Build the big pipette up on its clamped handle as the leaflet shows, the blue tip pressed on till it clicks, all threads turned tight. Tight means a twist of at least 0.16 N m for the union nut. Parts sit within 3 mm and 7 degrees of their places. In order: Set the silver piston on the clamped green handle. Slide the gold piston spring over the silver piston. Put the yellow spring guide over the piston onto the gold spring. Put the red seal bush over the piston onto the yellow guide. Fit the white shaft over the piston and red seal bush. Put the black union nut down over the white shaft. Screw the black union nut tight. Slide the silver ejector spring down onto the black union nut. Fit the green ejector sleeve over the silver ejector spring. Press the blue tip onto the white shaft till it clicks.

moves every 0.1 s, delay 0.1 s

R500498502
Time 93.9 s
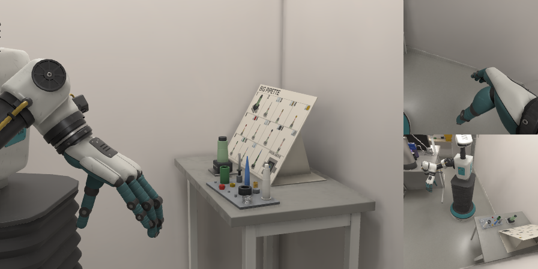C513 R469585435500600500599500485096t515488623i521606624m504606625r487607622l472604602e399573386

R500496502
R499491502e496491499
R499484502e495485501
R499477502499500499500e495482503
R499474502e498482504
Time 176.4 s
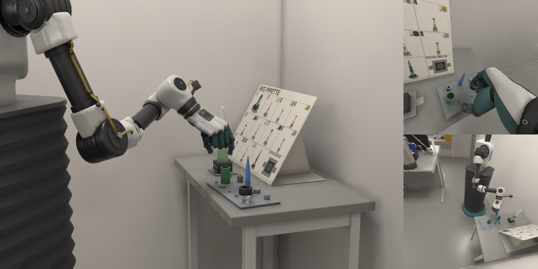C513 R516602615518594527588497453031t515515625i515579625m507544574r490540566l478539559e445575545

R530520469503500498500
R527523472503500499500
R517525482
R508522491501500499500
R501512498
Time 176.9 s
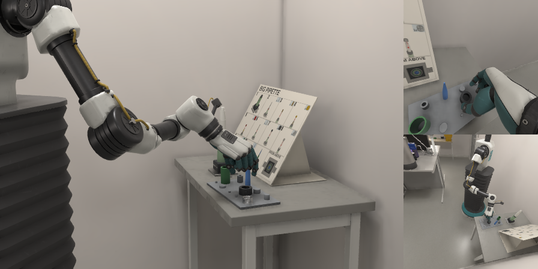C513 R530613603520593532588497453032t515515625i515579625m507544574r490540566l478539559e452569532

hold
hold
hold
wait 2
R500499501
hold
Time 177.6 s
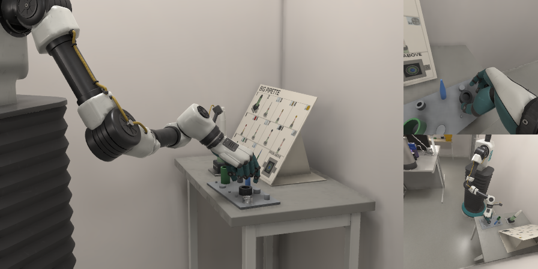C513 R530616602520593532588497453032t515515625i515579625m507544574r490540566l478539559e450570533

R500498501
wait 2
R499505500
R499512500
R499515501499500500500
R499514501t500501500
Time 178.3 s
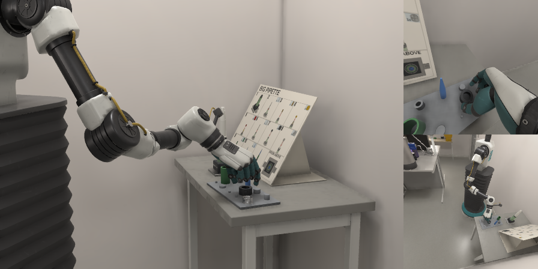C513 R530619602520593532588497453032t515515625i515579625m507544574r490540566l478539559e449570534

R500510501t500505499i500495499r500500499l501500500
R499506500t500502500i500497500r499500500
R499502500t500504500i500496500
Rt500499500i500501500r500500501
hold
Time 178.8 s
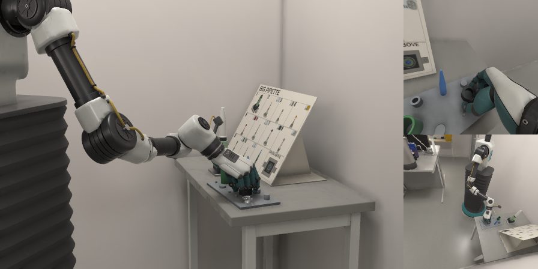C513 R530624602520593531588496453027t515518624i515575625m507544574r490540566l479539559e447572536

Rt500504500i500496500
Ri500496500
hold
Rt500504500i500496500
Rt500504500
Rt499500500i499500500
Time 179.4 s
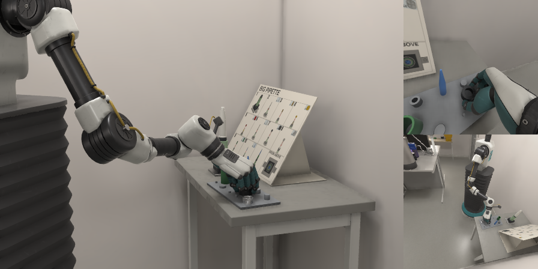C513 R530624602520593531588496453021t516522624i515572625m507544574r490540566l479539559e447572536

Rt500504499i500497499r500500499
Rt500509498i501492498m500500497r500500497l500500498
Rt501511498i502489498
Ri501490498m500500497r500500497l501500497
Rt500511498i501489498m500500497r500500497
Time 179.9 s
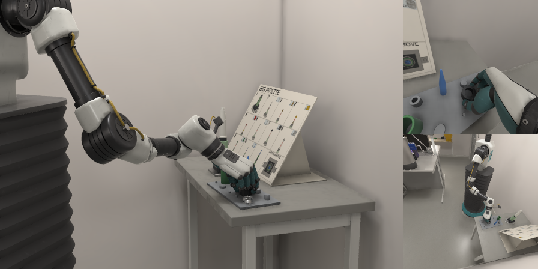C513 R530624602520593531588496453019t515523624i515571625m507544572r490540564l479539558e447572536

Rm500500497r500500497l501501498
Rm500500497r500500497l500500498
R499497501m500500497r500500497l500500498
R499490501
R499480501t501511498m500500497r500501497l500501498
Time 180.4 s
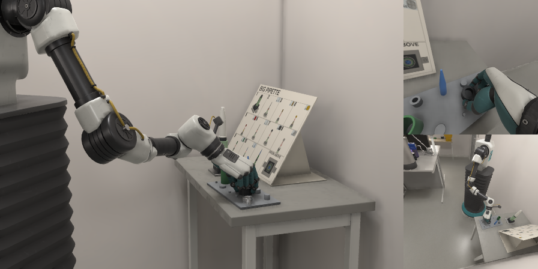C513 R530624602520593531588497453019t515523624i515570625m507544567r490540560l479540554e447572536

R499468502
R499460505
R498454512500498500500m500501498r499501499l500501498
R496453518500496500500
R494456526500495500500
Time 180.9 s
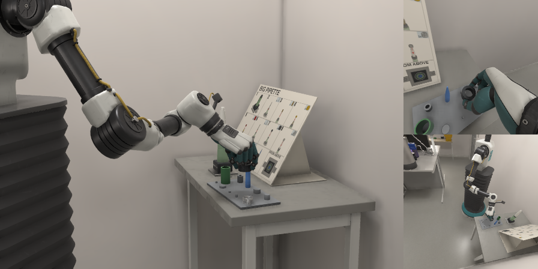C513 R530603606520593532589496455019t515523624i515571625m507545563r490541557l478541551e455567534

R493461533500494500500r500501499
R492467539500493500500
R491472543500492500500
R491475544500492500500
R491475544500492500500
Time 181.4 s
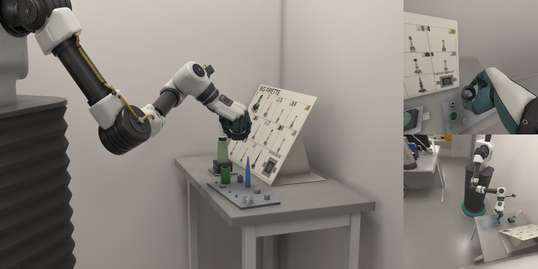C513 R525586627515593534594497467019t515523624i515571625m507545563r490542556l478542551e453571554

R490475544500491500500
R491475543500491500500
R491475543500492500500
R490475543501492500500
R490476543501492500500
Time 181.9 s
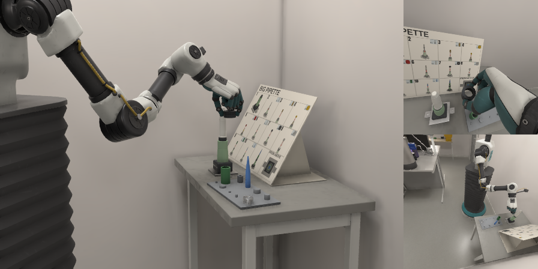C513 R521575648510593536598497481019t515523624i515571625m507545563r490542556l478542551e450570576

R491478541500492499500
R492487534500494499500
R494498523500496500500
R496501512501497500500
hold
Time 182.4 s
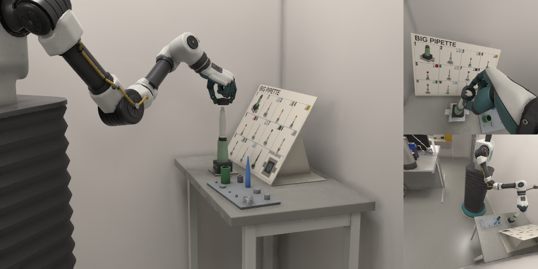C513 R517569666506593537600497493019t515523624i515571625m507545563r490542556l478542551e445563594

hold
R499498499
hold
hold
hold
R498498499
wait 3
R498502499
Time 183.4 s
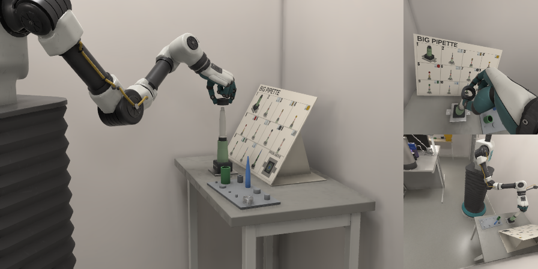C513 R517569666506593537600497493019t515523624i515571625m507545563r490542556l478542551e445564594

R498507498
R498509499
R498510499
R498513500
R499517500
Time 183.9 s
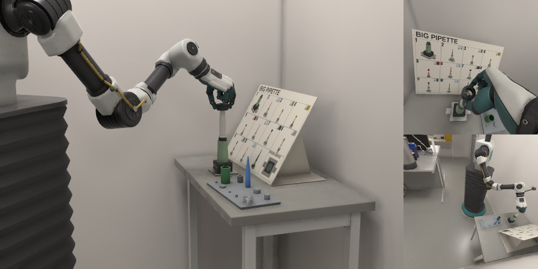C513 R517575666506593537600497493019t515523624i515571625m507545563r490542556l478542551e444566592

R499522499
R499526499
R499528499
R499528500
R498524500
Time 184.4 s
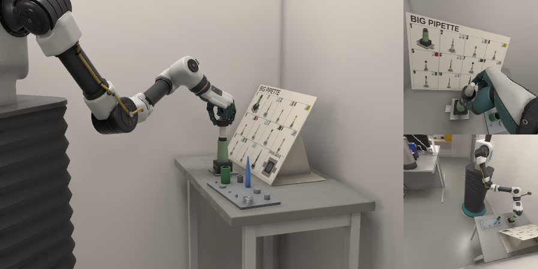C513 R517589666506593537600497493019t515523624i515571625m507545563r490542556l478542551e441569588

R498520499
R499512499
R499507500
hold
hold
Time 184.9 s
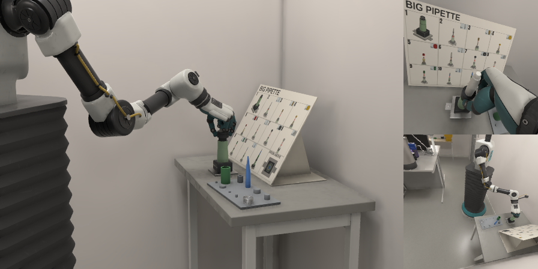C513 R517596666506593537600496493019t515524624i515571625m507545563r490542556l478542551e440570587

R499498500
hold
R499499500
hold
R499498500
